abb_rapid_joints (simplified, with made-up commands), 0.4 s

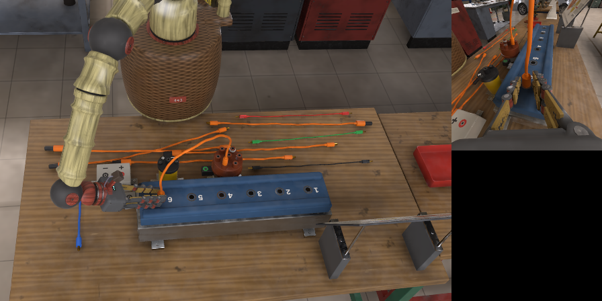R joints 30 63 24 54 41 90 27, 611 -128 991, -17 86 -48, 98 22 3, 29. Torso joints 411. Base. Camera 1424 -221 2262, -59 21 -78, 20 97 11
MoveAbsJ [30.3,62.5,23.7,53.7,40.8,90.1,26.6], v10, fine, tool0;
g_MoveTo 28.6;
Set_torso [411.3];
Set_base [0.0,0.0,0.0];

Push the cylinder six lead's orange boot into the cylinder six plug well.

MoveAbsJ [31.4,61.4,22.6,53.3,38.6,90.6,28.2], v80, fine, tool0;
g_MoveTo 48.8;
Set_base [0.1,-0.1,0.0];
